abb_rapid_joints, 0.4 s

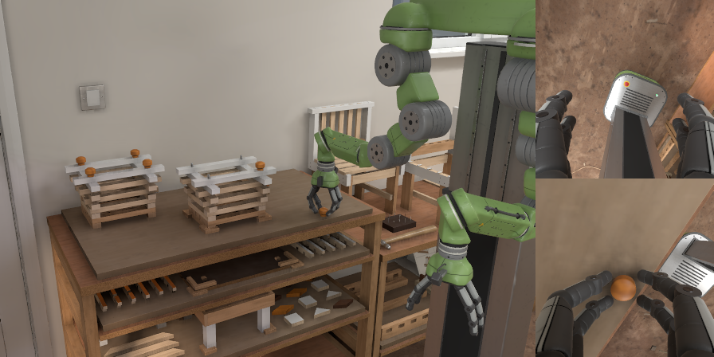R joints 91 -37 73 53 145 108 -65, 76 -528 46, 0 0 -100, -50 87 0, 30, tips 18 -23 147, 18 23 147, -18 23 146, -18 -24 147. L joints -2 -28 4 134 125 141 -122, 264 190 89, 0 0 -100, 34 -94 0, 126, tips 18 74 147, 18 -74 147, -18 -74 147, -18 74 147. Torso joints 783. Base. Camera 1137 894 770, -48 -82 -33, -86 50 1
T_ROB_R: MoveAbsJ [90.6,-37.2,72.7,53.5,145.2,108.2,-65.2], vmax, fine, tool0;
T_ROB_R: g_MoveTo 30.2;
T_ROB_R: Set_thumb [18.4,-22.9,146.8];
T_ROB_R: Set_index [18.4,23.3,146.6];
T_ROB_R: Set_middle [-18.4,23.2,146.5];
T_ROB_R: Set_ring [-18.4,-23.6,146.6];
T_ROB_L: MoveAbsJ [-2.1,-28.4,4.2,133.6,125.4,140.8,-122.3], vmax, fine, tool0;
T_ROB_L: g_MoveTo 126.1;
T_ROB_L: Set_thumb [18.4,74.0,146.6];
T_ROB_L: Set_index [18.4,-74.1,146.5];
T_ROB_L: Set_middle [-18.4,-74.1,146.5];
T_ROB_L: Set_ring [-18.4,74.1,146.5];
Set_torso [783.0];
Set_base [0.0,0.0,0.0];

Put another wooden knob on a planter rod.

T_ROB_R: MoveAbsJ [90.6,-37.3,72.8,53.6,145.2,108.2,-65.2], vmax, fine, tool0;
T_ROB_R: g_MoveTo 19.5;
T_ROB_R: Set_thumb [18.3,-16.9,146.8];
T_ROB_R: Set_index [18.4,18.3,146.6];
T_ROB_R: Set_middle [-18.4,18.2,146.5];
T_ROB_R: Set_ring [-18.4,-18.5,146.6];
Set_base [0.0,-0.1,0.0];
